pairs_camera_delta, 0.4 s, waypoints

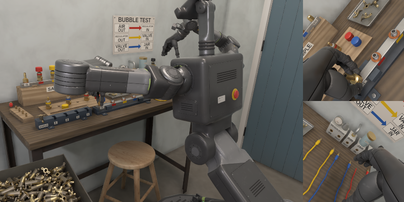R 110 -264 1438, -6 94 34, -69 -29 67, 96, tips 15 -12 123, 21 106 124, 4 106 125, -13 107 122, -28 104 102. L -241 5 1181, -5 94 34, 38 34 -86, 17, tips 15 -30 124, 24 -60 125, 6 -62 125, -10 -41 65, -22 -39 59. Base. Camera 479, 6 -94 -35

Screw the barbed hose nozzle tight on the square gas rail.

R: position x=+0 y=+0 z=+0 rotation rx=+0.1 ry=+0.0 rz=+0.1 | L: position x=-1 y=-1 z=-1 rotation rx=-0.3 ry=+6.7 rz=+2.7 grip=-17 thumb thumb_x=+2 thumb_y=-27 thumb_z=-10 index index_x=-2 index_y=+15 index_z=-5 middle middle_x=-1 middle_y=+14 middle_z=-6 ring ring_x=+0 ring_y=+0 ring_z=-4 little little_x=+1 little_y=-1 little_z=-4 | base forward=+0 left=+0 turn_left=+0.0
